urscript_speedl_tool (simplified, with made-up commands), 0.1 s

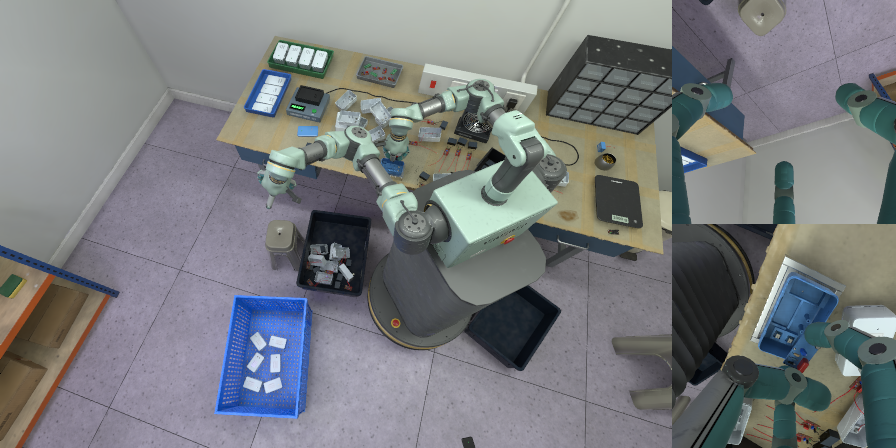R 203 1166 815, 0 100 0, 33 0 95, 37, tips 0 26 111, 23 14 147, -23 14 147. L -243 1029 591, -30 94 16, -22 9 -97, 88, tips 0 52 147, 45 -26 147, -45 -26 147. Base. Camera 1275, -2 91 41, 100 2 0

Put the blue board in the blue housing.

right: speedl(in_tool([0.004, -0.050, 0.094, -0.47, 0.07, -0.09]), a=5)
right: rq_move(215)
right: set_thumb([0.000, 0.000, 0.000])
right: set_index([0.000, 0.000, 0.000])
right: set_middle([0.000, 0.000, 0.000])
left: speedl(in_tool([0.002, -0.002, -0.002, 0.00, 0.00, 0.00]), a=5)
left: rq_move(96)
left: set_thumb([0.000, 0.000, 0.000])
left: set_index([0.000, 0.000, 0.000])
left: set_middle([0.000, 0.000, 0.000])
set_base([0.000, 0.000, 0.00])
